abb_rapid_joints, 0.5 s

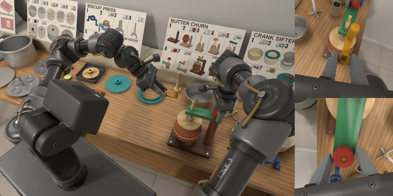R joints 124 9 -131 81 -61 39 -148, 600 -160 246, 0 0 -100, 80 60 0, 47. L joints 96 36 -70 117 -66 3 -71, 523 62 309, 27 -65 -71, -92 -39 1, 23. Torso joints 681. Camera 5 -251 931, 54 41 -74, 60 -80 -1
T_ROB_R: MoveAbsJ [124.4,9.2,-130.9,80.6,-61.4,38.7,-147.9], vmax, fine, tool0;
T_ROB_R: g_MoveTo 47.1;
T_ROB_L: MoveAbsJ [95.7,36.2,-69.7,116.7,-65.6,2.8,-71.0], vmax, fine, tool0;
T_ROB_L: g_MoveTo 23.4;
Set_torso [680.7];

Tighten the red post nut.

T_ROB_R: MoveAbsJ [124.4,9.1,-131.0,80.6,-61.4,38.7,-147.8], vmax, fine, tool0;
T_ROB_R: g_MoveTo 8.3;
T_ROB_L: g_MoveTo 0.0;
